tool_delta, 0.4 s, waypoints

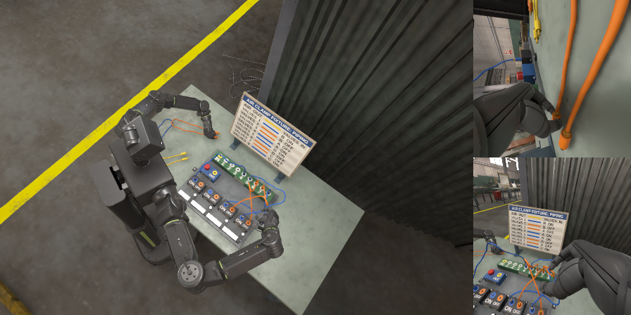R 218 1214 310, -42 82 39, 68 0 73, 14, tips 13 21 105, 12 58 106, 5 37 63, -8 33 55, -18 33 50. L 24 1653 900, 67 71 -21, 30 0 95, 1, tips 13 -30 104, 13 -50 105, 5 -37 59, -8 -34 53, -18 -33 48. Base. Camera 1652, 9 90 42, 100 -10 0

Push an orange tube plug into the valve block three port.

R500500500500500500501t500500500i500500500m500500500r500500499l500500500 L498499497500500500499t503475488i505524488m500500496r500500497l500500497 B500500500
